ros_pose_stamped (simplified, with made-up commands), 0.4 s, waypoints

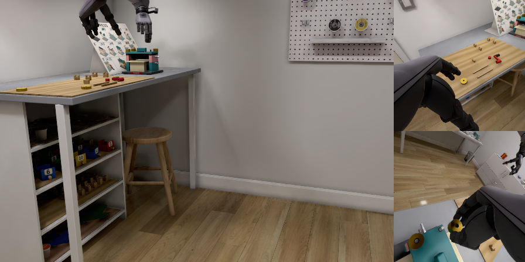R 365 -501 979, 1 0 -100, -58 81 -1, 19, tips 14 28 124, 22 63 126, 5 60 125, -12 43 55, -28 41 50. L 161 199 1010, -12 -41 -90, -98 22 3, 96, tips 15 10 124, 26 -104 125, 5 -104 126, -11 -40 66, -27 -38 59. Base. Camera -576 1331 998, 34 -91 -24, -94 -34 -1
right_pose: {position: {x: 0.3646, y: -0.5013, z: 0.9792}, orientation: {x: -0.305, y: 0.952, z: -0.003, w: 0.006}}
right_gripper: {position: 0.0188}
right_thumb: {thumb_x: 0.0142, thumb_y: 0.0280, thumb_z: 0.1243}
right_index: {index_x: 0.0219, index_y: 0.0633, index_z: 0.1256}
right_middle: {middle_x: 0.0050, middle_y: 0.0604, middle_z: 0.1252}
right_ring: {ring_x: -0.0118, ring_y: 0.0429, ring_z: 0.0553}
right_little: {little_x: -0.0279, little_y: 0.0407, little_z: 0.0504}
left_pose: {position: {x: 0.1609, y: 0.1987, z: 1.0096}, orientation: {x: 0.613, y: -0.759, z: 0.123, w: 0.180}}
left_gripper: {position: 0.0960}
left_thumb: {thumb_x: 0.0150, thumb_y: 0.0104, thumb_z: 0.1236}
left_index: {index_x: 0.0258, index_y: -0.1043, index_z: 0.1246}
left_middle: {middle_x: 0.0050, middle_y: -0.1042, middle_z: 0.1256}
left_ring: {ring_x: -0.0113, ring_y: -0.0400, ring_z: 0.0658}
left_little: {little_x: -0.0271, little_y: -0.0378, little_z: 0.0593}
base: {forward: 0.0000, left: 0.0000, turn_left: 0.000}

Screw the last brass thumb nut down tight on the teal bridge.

right_pose: {position: {x: 0.3636, y: -0.5001, z: 0.9786}, orientation: {x: -0.306, y: 0.952, z: -0.003, w: 0.005}}
right_gripper: {position: 0.0042}
right_thumb: {thumb_x: 0.0159, thumb_y: 0.0435, thumb_z: 0.1203}
right_index: {index_x: 0.0209, index_y: 0.0532, index_z: 0.1226}
right_middle: {middle_x: 0.0050, middle_y: 0.0553, middle_z: 0.1232}
right_ring: {ring_x: -0.0117, ring_y: 0.0429, ring_z: 0.0552}
right_little: {little_x: -0.0277, little_y: 0.0408, little_z: 0.0503}
left_pose: {position: {x: 0.1600, y: 0.1999, z: 1.0097}, orientation: {x: 0.614, y: -0.758, z: 0.124, w: 0.181}}
left_thumb: {thumb_x: 0.0152, thumb_y: 0.0111, thumb_z: 0.1233}
left_index: {index_x: 0.0259, index_y: -0.1046, index_z: 0.1254}
left_middle: {middle_x: 0.0050, middle_y: -0.1035, middle_z: 0.1257}
left_ring: {ring_x: -0.0115, ring_y: -0.0403, ring_z: 0.0653}
left_little: {little_x: -0.0273, little_y: -0.0377, little_z: 0.0594}
base: {forward: 0.0012, left: -0.0014, turn_left: -0.006}
